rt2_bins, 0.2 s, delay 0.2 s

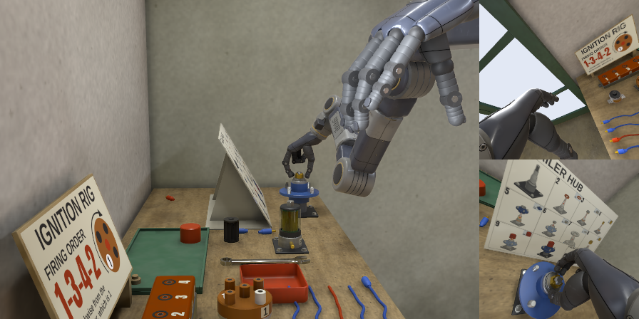R 186 -651 130, 0 0 -100, 81 -59 0, 36, tips 15 21 124, 24 72 126, 7 72 125, -10 40 66, -21 39 59. L 427 410 411, 0 0 -100, -100 0 0, 96, tips 15 12 123, 21 -106 124, 4 -106 125, -13 -107 122, -28 -104 102. Base. Camera 702 902 461, -20 -96 -17, -98 21 0

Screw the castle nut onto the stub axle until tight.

0 128 128 128 128 128 128 244 128 123 128 128 127 128 128 128 128 128 128 128 128 128 128 128 128 128 128 128 128 0 128 128 128 128 128 128 128 128 128 128 128 128 128 128 128 128 128 128
